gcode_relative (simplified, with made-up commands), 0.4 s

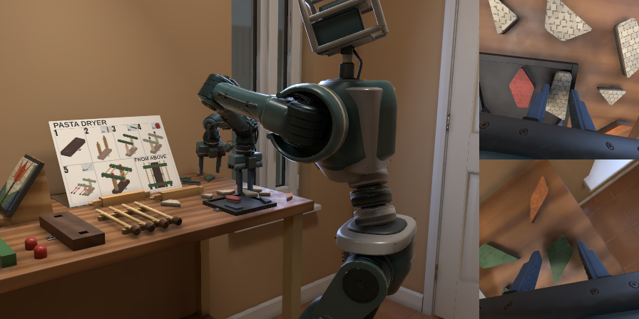R 693 -336 39, 23 -21 -95, -67 -74 0, 58. L 407 -129 38, 0 0 -100, -44 -90 0, 31. Base. Camera -357 1195 405, 50 -85 -17, -86 -51 0

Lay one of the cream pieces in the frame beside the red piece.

T1 G91 G1 X-0.1 Y0.4 Z-12.0
T2 G91 G1 X-0.1 Y-0.2 Z-9.0 A0.0 B0.0 C0.0 S21.3
